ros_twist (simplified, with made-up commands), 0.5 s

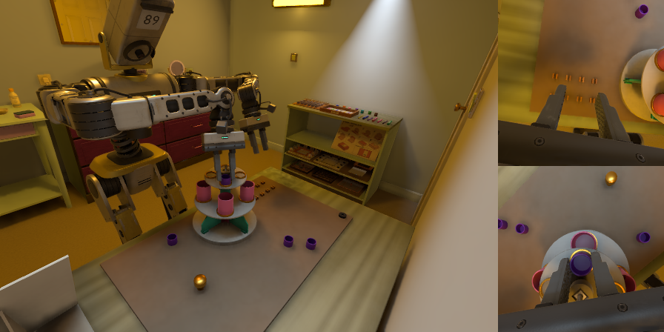R 488 -13 210, 29 -19 -94, -56 -83 0, 28. L 427 249 193, 42 -6 -91, -15 -99 0, 40. Base. Camera 883 -454 547, -52 72 -46, 79 61 6

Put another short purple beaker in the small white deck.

right_twist: {linear: {x: 0.002, y: -0.002, z: 0.015}, angular: {x: 0.00, y: 0.00, z: 0.00}}
right_gripper: {position: 0.043}
left_twist: {linear: {x: 0.000, y: 0.000, z: 0.000}, angular: {x: 0.00, y: 0.00, z: 0.00}}
left_gripper: {position: 0.040}
cmd_vel: {linear: {x: 0.000, y: 0.000}, angular: {z: 0.000}}
